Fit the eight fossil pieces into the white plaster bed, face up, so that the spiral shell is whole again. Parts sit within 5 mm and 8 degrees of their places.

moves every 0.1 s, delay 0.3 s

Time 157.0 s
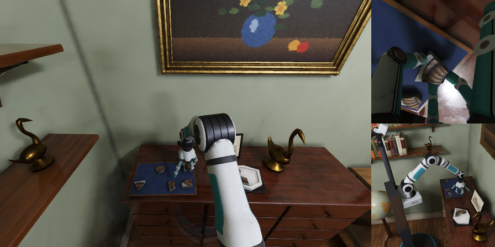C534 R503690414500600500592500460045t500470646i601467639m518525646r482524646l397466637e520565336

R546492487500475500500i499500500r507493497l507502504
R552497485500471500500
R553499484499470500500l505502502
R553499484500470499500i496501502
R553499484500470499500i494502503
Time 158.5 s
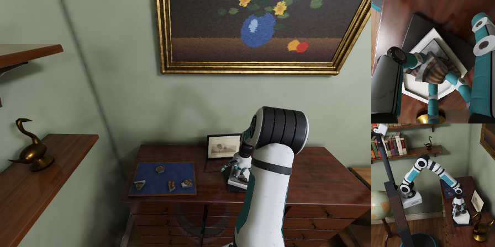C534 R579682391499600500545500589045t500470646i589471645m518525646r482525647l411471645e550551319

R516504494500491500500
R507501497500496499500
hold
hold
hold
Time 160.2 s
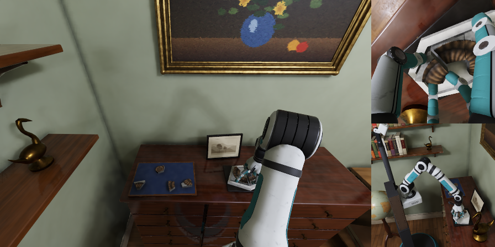C534 R594686386500600499512501599045t500470646i589471645m518525646r482525647l411471645e559554320

R500508498
R500504497
R499501495
R499500496
R499500498t500507497m495494497r506495497
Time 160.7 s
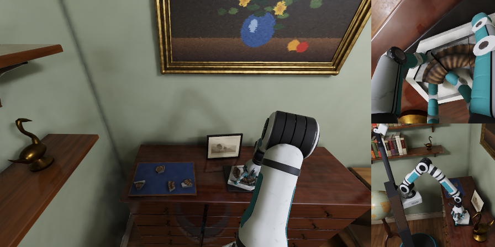C534 R594691386500600499511501599045t500470646i589471645m518525646r482525647l411471645e560556322

R499500498t500502499m498498499r502498499
Rt500499500m501500500r499500500
hold
Rt500499500m501500500r500501500
Rt500499500r500501500
Rt500496500i502499499m502502500r499502500l498499499
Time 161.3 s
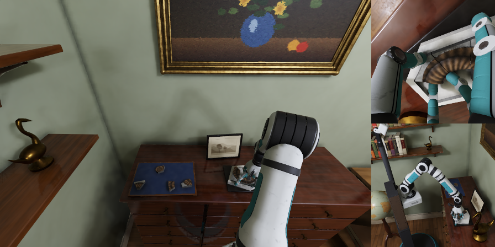C534 R594691385500600500511500599047t500469646i589471645m518526647r481526647l411471645e560556322

Rr498502499
Rt500498500
Ri509497494r499501500l490497495
Ri513496492l485495491
Ri515495490l485495490
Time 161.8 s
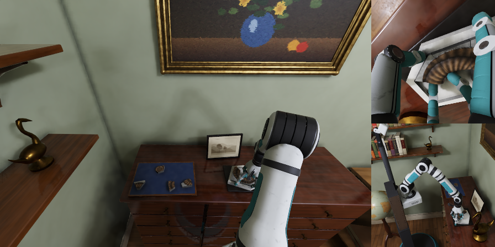C534 R594691385500600499511501599053t500466646i590471645m520528647r480528647l410471644e560556322

Ri512496491l488496491
Ri509497492l492497493
Rt500499501i506498495l494498495
R500498499i504499497
R500493499
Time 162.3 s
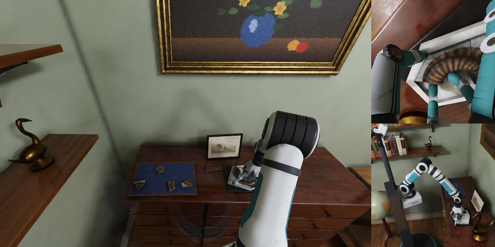C534 R594691385500600499511501599055t500465646i606465635m521529647r479529647l394465634e560556322

R499486498t500499500m501501500r500501500
R496480498501498500500t500496500m503504500r498504500
R491478498500496500500t500492500m505507500r495506500
R479484498500491500500t500492500i500500499r495506500
R467492499500485500500
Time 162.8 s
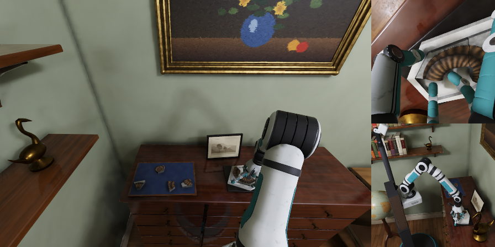C534 R594688385500600500511500599056t500464647i613463630m521529647r479529647l387463629e559555320

R455497499500480500500
R447499499500476500500
R444499498500475500500i500500501
R443499497500475501500
R443499497500474501500i500500501
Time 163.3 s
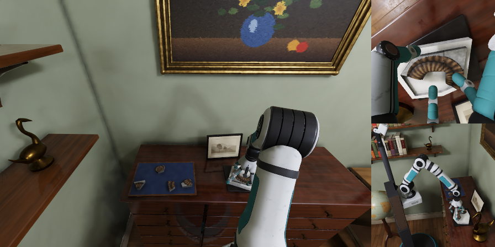C534 R580682385500600500489500599073t500455647i612464629m526535647r474536647l387463629e551549316

R443499498500474501500
R443499498500474501500
R444499498500474501500i501500499
R444499498500474501500
R444499498500475501500i502499498
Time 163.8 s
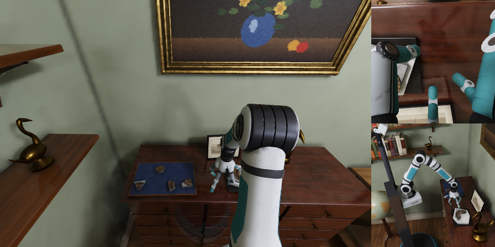C534 R548682385500600500442500582073t500455647i612464630m526536647r474536647l387463629e539546314

R444499498500475501500
R444500499500474501500
R444500499500474501500
R444499498500475501500
R444499498500475501500
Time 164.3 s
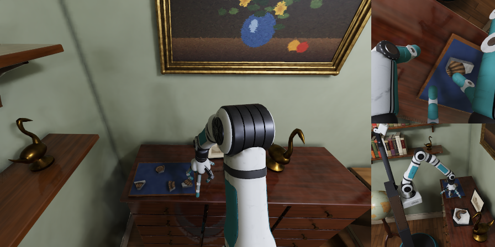C534 R517682385501600500410501544073t500455647i612464630m526536647r474536647l387463629e527546314

R444499499500474501500
R444499498500474501500
R444499498500474501500
R445499499500475501500
R445500499500475501500
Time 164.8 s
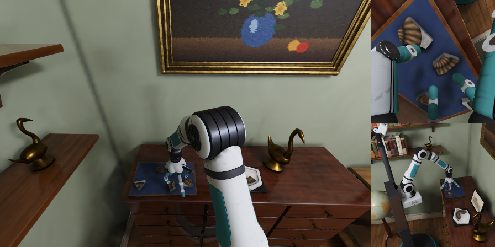C534 R485682385501600500400501495073t500455647i613463629m526536647r474536647l387463629e514550316

R445502498500474501500
R447505498500475501500
R454511499500479501500
R464517499500484501500
R478515499501490501500
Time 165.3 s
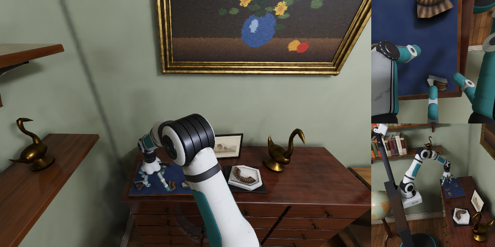C534 R453682385501600500415500448073t500455647i613463629m526536647r474536647l387463629e499557319

R490510499501494501500
R498504499
hold
hold
R501499499
